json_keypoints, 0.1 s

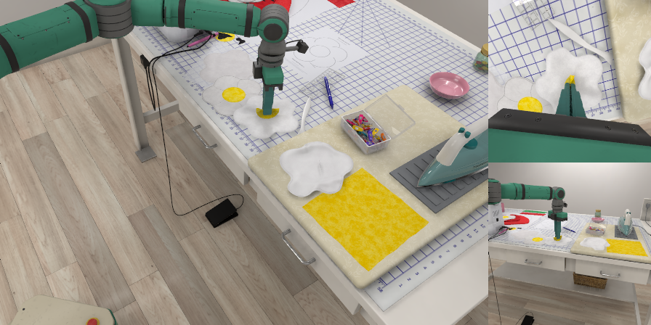R 517 -607 926, 0 0 -100, -95 -32 0, 2. Camera -443 -712 1763, 66 11 -74, 20 -98 2
{"arm": {"points": [517.1, -606.0, 1046.4, 527.6, -603.0, 926.4, 506.8, -610.1, 926.4]}}

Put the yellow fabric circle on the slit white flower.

{"arm": {"points": [516.8, -606.2, 1049.4, 527.0, -603.3, 929.4, 506.7, -610.3, 929.4]}}
